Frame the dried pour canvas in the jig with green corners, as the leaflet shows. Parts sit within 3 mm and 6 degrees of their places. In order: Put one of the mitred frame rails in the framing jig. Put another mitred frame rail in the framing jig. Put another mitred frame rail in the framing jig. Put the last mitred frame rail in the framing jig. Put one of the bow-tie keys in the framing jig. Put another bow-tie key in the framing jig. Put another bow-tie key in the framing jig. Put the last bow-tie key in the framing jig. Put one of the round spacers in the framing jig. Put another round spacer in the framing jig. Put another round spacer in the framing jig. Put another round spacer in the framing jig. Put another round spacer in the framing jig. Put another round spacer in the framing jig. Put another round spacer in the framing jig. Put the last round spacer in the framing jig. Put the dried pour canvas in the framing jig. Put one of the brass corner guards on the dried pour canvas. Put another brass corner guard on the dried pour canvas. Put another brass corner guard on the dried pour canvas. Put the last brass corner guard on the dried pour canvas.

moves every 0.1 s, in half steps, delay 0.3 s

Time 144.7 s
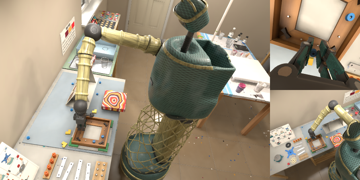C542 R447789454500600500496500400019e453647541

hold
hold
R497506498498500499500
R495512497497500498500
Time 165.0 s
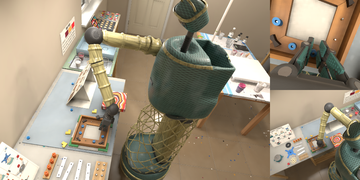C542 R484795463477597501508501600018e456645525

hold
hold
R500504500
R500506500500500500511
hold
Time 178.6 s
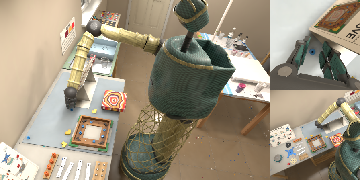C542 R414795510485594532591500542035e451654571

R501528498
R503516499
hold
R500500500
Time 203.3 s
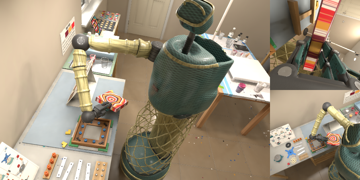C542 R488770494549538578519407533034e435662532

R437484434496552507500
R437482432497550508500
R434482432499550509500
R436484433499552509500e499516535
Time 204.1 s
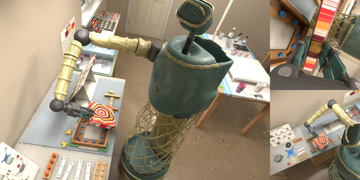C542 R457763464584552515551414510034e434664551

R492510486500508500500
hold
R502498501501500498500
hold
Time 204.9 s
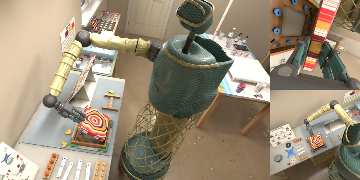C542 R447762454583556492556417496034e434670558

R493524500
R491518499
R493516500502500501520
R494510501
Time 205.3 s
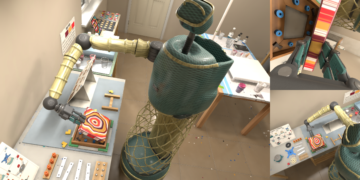C542 R447767454583555492554416495034e434676557

hold
hold
R500500500
R493516500
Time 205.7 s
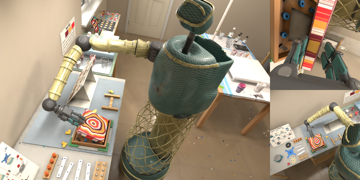C542 R445772454583555493555417494054e434678556

R486536500
R481546500501500498500
R484546499
R488542500502498501500
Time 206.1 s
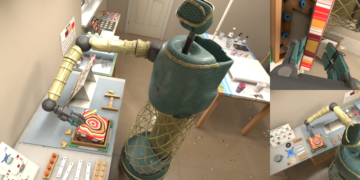C542 R444773455583555493555417494054e434679555

R492534502
R493522500
R490512501
R486506500
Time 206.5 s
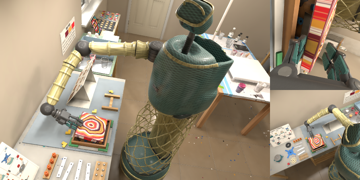C542 R440783455584554494554416494054e435685550

R486502500
R486498503501500503500
R487498506501500506500
R497500512501500517500
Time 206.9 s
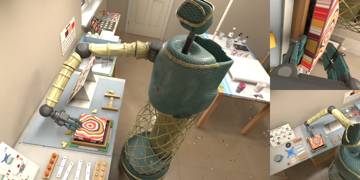C542 R438787455583555494555416494054e435688548

R507504519501498529500
R512502522503498533500
R513500520502500530500
R507500511501500517500
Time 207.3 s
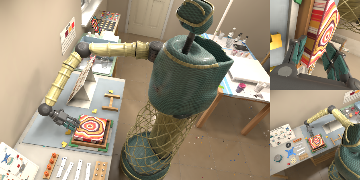C542 R435787456580560494559420494054e435686550

R501500503501500506500
hold
R500498500500500500500
R503498499
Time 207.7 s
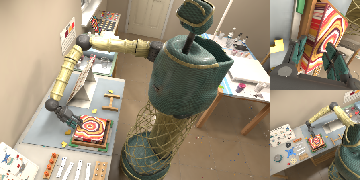C542 R437787460566575495574433493054e434676556

R507498500
R513500499
R514500497
R514500497
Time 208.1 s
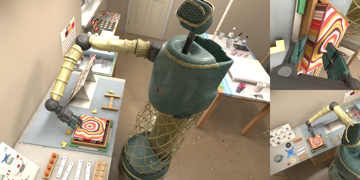C542 R437787460566575496575434493054e434676557

R513500499499500502500
R514500500
R515498498
R514498497
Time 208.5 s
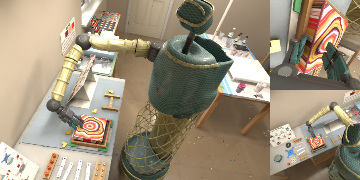C542 R440788460566575496575434493054e434676557

R508500498
R506500499
hold
hold
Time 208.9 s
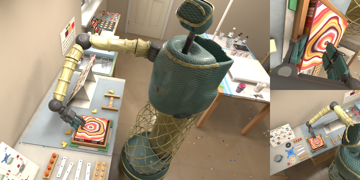C542 R443788460566575495575434493054e434675558

hold
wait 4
R491484499
R481468500500500500525
R486462503499500502500
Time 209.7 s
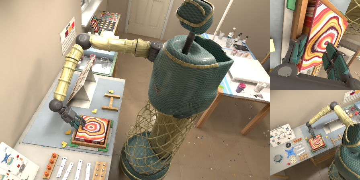C542 R443788460566575495575434493054e434675558

R502466508501500506519
R520482525502500515500
R539502543502500527494
R556510564503500540500
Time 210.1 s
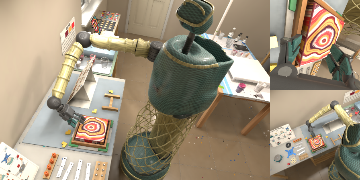C542 R441781460565576495576435493079e434672559

R567514578505500548494
R568514576504500550500
R565512570504500545500
R560512566504498543497
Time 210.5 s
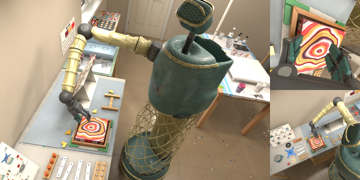C542 R450782472544590497589456492068e436661569

R553512562504498538500
R539516546504500531500
R523524527503500518500
R508524510502500508500
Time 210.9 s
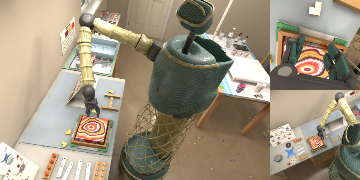C542 R464785487512599499599488492061e439644572

R502514504
hold
hold
R499510494
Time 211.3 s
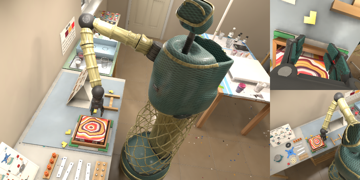C542 R469789492499600500600501492061e438643569

R496520491499500497500
R498516489
R499506490
R500500488
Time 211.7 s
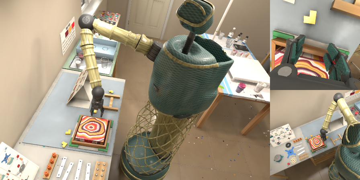C542 R469791492500600501600500492061e438644568

R500498488
hold
hold
hold
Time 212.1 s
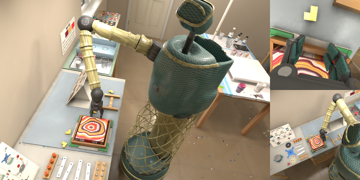C542 R468792489501600500600499492061e437646565

hold
R501488506500500500518
R499480513500498500508
R492492528500494500500
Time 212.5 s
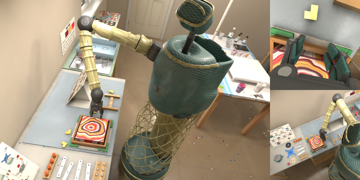C542 R468792489501600500600499492061e437646565

R483510541500488500478
R474518552499484502500
R471522557499482502493
R479526544500488500500
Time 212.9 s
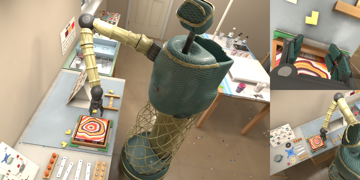C542 R467791494501600500600499495066e438644569

R491526522500494500500
R497516508502496501500
hold
hold
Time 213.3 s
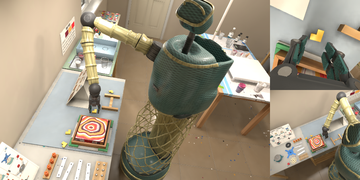C542 R462796504500600499600500506050e440644577

hold
R500512500
R500526500
R500530500
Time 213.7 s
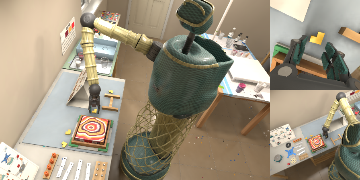C542 R461797505500600500600500507050e439645577

R501526498
R503514499
hold
hold
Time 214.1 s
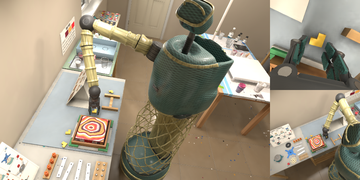C542 R461802505500600500600500507050e439649575

R500500500500502500460
R500500500500502500460
R500500500500500500460
R500500500500498500463
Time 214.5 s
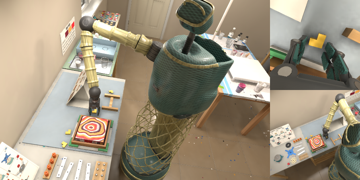C542 R462804505500600500600500507050e438650575

hold
hold
R501472498e506482513
R499442497500502500500e513460525
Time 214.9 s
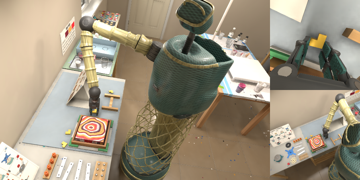C542 R461804505500600500600500507035e438650575

R500422493500506500500
R495416482503512499500
R482436453504530500500
R467466425505550503500
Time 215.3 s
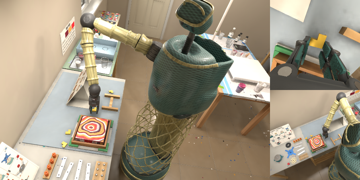C542 R461795504500600500600500506035e440646578

R455488403507564504500
R451498391507572504500
R451500384507578504500
R451498384508578503500
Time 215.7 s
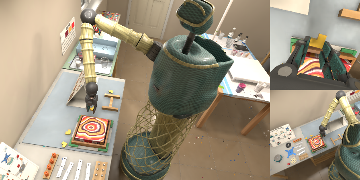C542 R456784493499600503597502477035e441637573

R451498386506576502500
R451500386506576502500
R450500385507578500500
R450500388506576499500
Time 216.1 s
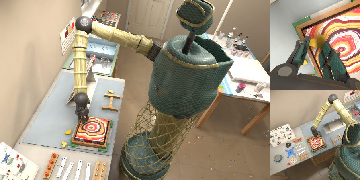C542 R446784470500600509573506432035e437641550

R457502399506568499500
R465506416504558498500
R477520447501538498500
R487530475500518500500
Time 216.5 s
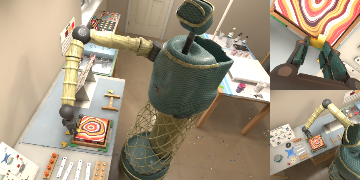C542 R434784442509599512517511402035e437648530

R494524494
hold
hold
hold
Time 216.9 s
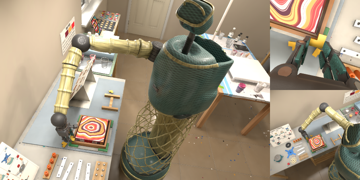C542 R429789432514598511492513401035e438655519

hold
hold
hold
R502500501
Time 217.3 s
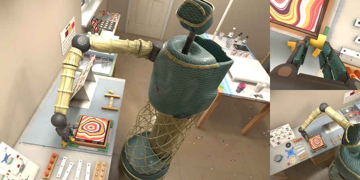C542 R429789432513599511492512401035e438656518

hold
R500500500
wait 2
R506508502499502502500
R509516501
R507516500499502502500
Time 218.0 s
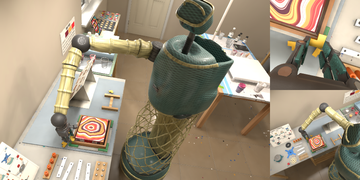C542 R429789432513598511493512401035e438656519

R503512499
R505506503
R507502507499500502500
R507504507495500508500
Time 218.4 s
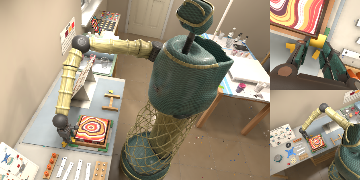C542 R430792433512599510491512401035e438657518

R505506503489500514500
R503504502488500516500e500480512
R503502502489500514500
R502502501492500509500
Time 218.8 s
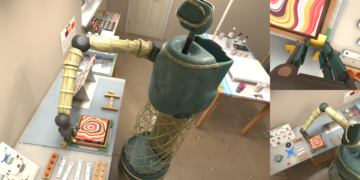C542 R431793434508599507491508401035e438656519

R502502501
hold
hold
R500504500
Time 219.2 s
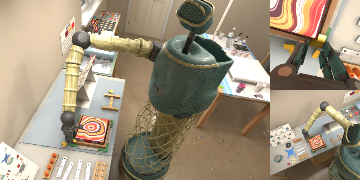C542 R432793434499600500490500400035e438652520

R500506500500500500510
R500506500500500500508
hold
hold
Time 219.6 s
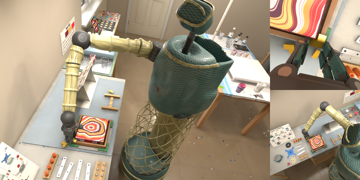C542 R432793434499600500490500400035e438651521

R500502500
R498488499
R495474497499504502504
R476474489500516500500
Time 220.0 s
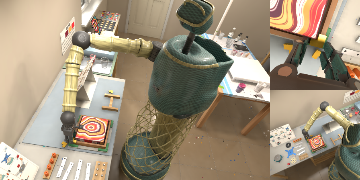C542 R432794434499600500490500400042e438652521

R456490484498528499503
R444514481498532499500
R445530482501532498500
R465540487501520498500
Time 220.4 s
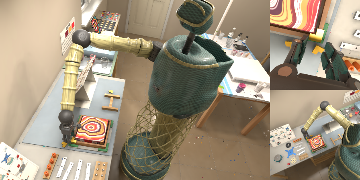C542 R428789433499600500482500402049e438650521

R488540493499508502500
R499526497
hold
R501500503500500500500
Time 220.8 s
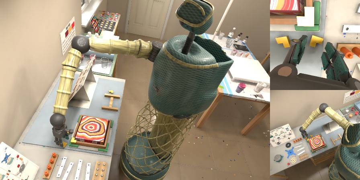C542 R419795430501600500465501406050e438657518

R502500501
R500502500
R501512498
R501524498
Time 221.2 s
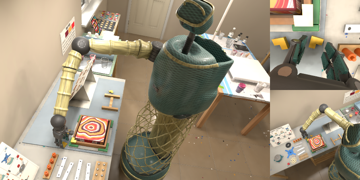C542 R419799430500600500464500407050e438660517

R501530498
R498526499
R500516500
hold
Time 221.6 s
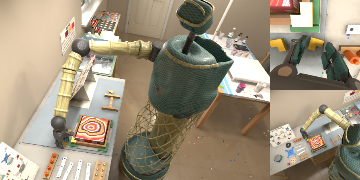C542 R419802429500600500464500407050e438662516

hold
R501498498502500501460
R501500498502500501460
R501500498500500500460
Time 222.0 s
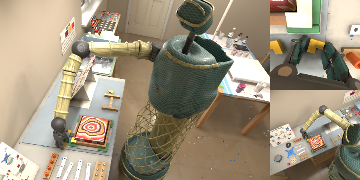C542 R419805429500600500464500407050e438665515

R500500500500500500490
R500500500500500500490
R500500500500500500490
hold
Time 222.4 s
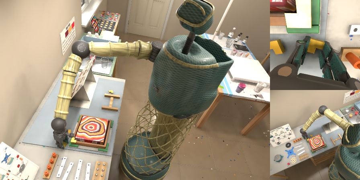C542 R419805429500600500464500407035e438664515

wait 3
R492496505500492500500
R481492512500480500500
R470492517500468500500
R466496521498462499500
R473504516498472499500
R485508509500484500500
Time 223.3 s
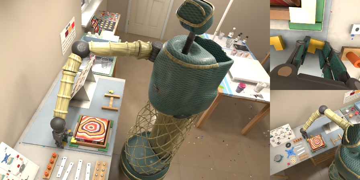C542 R417804430500600501470500404035e438665516

hold
R500500500
hold
hold
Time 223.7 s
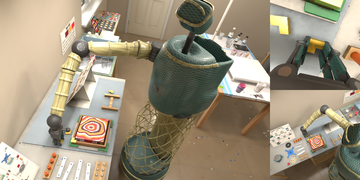C542 R411805434501600500490500401035e437668521

R500500500500500500515
hold
hold
hold
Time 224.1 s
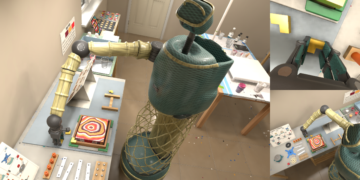C542 R411805434500600500492500400035e437668521

hold
hold
R501490498500498500500
R503474499500496500500
